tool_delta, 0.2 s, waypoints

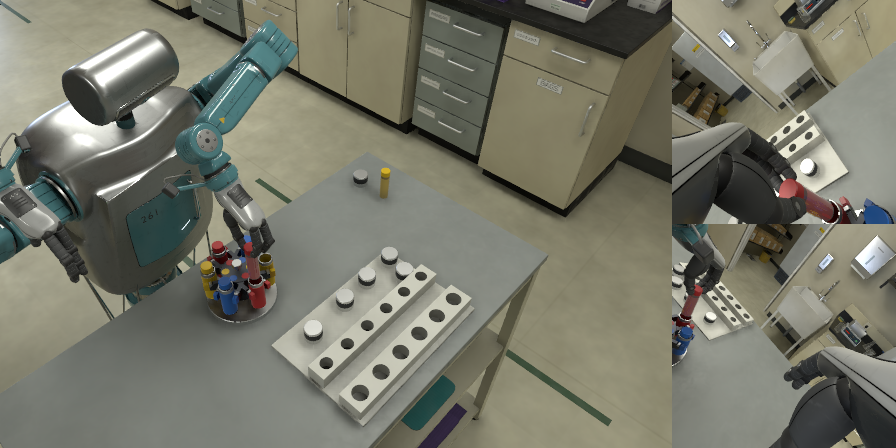R -463 694 625, 0 100 0, 82 0 -57, 96, tips 15 -12 123, 21 106 124, 4 106 125. L -166 800 746, 0 100 0, -83 0 56, 17, tips 15 -30 124, 22 -63 125, 4 -62 125. Base. Camera 1016, 0 70 71, 100 -1 0

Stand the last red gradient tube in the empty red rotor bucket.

R500500500t500500500i500500500 L500500504501502500485t501487496i499509497m500504498 B500500500
